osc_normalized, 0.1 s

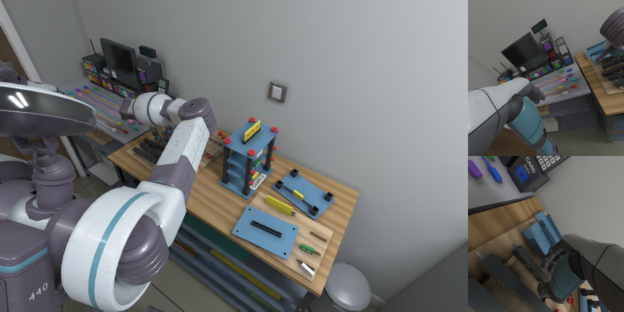R 784 116 57, -16 -44 -89, 96 -29 -3, 32, tips 21 32 153, 33 84 154, 9 84 154. L 600 550 243, -1 0 -100, -100 0 1, 119, tips 21 14 152, 30 -130 154, 6 -130 154. Base. Camera -126 -452 890, 72 16 -67, 26 -96 5

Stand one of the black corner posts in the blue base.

[-0.003, -0.004, -0.035, 0.000, 0.000, 0.000, 0.47, 0.000, 0.000, 0.000, 0.000, 0.000, 0.000, 0.000, 0.000, 0.000, 0.000, 0.000, 0.000, 0.000, 0.000, 0.000, -1.00, 0.000, 0.000, 0.000, 0.000, 0.000, 0.000, 0.000, 0.000, 0.000, 0.000, 0.000, 0.000]
